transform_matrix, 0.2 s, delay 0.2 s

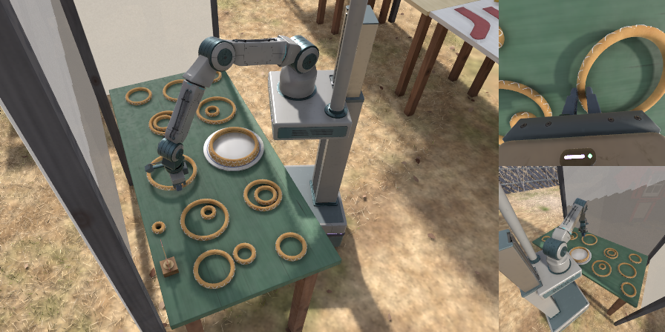R 543 361 36, 3 -10 -99, 33 -94 10, 16. Base. Camera 293 1309 1207, -2 -66 -75, -100 3 0
matrix: 0.942 0.335 0.034 0.543 0.336 -0.937 -0.097 0.361 -0.001 0.103 -0.995 0.036; gripper: 0.016
base: 0.000 0.000 0.000

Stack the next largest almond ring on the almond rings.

matrix: 0.941 0.336 0.033 0.543 0.337 -0.936 -0.100 0.362 -0.003 0.106 -0.994 0.052; gripper: 0.012
